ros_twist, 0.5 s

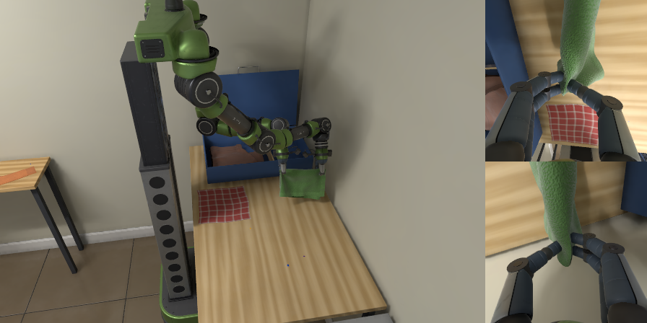R 630 -20 963, 12 12 -99, 17 98 14, 10, tips 0 -13 142, 12 13 144, -12 14 145. L 457 20 961, 13 12 -98, -17 -97 -14, 4, tips 0 9 141, 12 -11 145, -12 -12 145. Base. Camera 64 -1236 1963, 12 80 -59, 99 -16 -1

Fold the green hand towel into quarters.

right_twist: {linear: {x: -0.020, y: -0.035, z: 0.009}, angular: {x: 0.36, y: -0.16, z: -0.47}}
right_gripper: {position: 0.000}
right_thumb: {thumb_x: 0.000, thumb_y: 0.002, thumb_z: 0.000}
right_index: {index_x: 0.000, index_y: 0.000, index_z: 0.000}
right_middle: {middle_x: 0.000, middle_y: -0.002, middle_z: 0.001}
left_twist: {linear: {x: 0.004, y: 0.043, z: 0.011}, angular: {x: 0.35, y: -0.14, z: -0.47}}
left_gripper: {position: 0.000}
left_thumb: {thumb_x: 0.000, thumb_y: 0.000, thumb_z: 0.000}
left_index: {index_x: 0.000, index_y: 0.000, index_z: 0.000}
left_middle: {middle_x: 0.000, middle_y: 0.002, middle_z: -0.001}
cmd_vel: {linear: {x: 0.000, y: 0.000}, angular: {z: 0.000}}
